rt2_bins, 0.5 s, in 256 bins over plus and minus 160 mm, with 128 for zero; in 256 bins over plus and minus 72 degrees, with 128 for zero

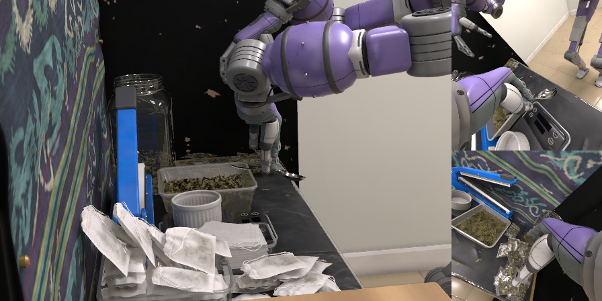R 539 -152 232, 0 0 -100, 100 0 0, 96, tips 15 -12 123, 21 106 124, 4 106 125, -13 107 122. L 564 158 120, 6 0 -100, 33 94 2, 2, tips 15 -38 124, 23 -54 126, 6 -55 125, -10 -43 56. Camera 758 1417 501, -9 -96 -26, -99 11 -5

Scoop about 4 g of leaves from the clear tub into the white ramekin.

0 128 128 128 128 128 128 0 128 128 128 128 128 128 128 128 128 128 128 128 151 116 128 125 116 162 254 128 128 128 128 128 128 128 128 128 128 128 128
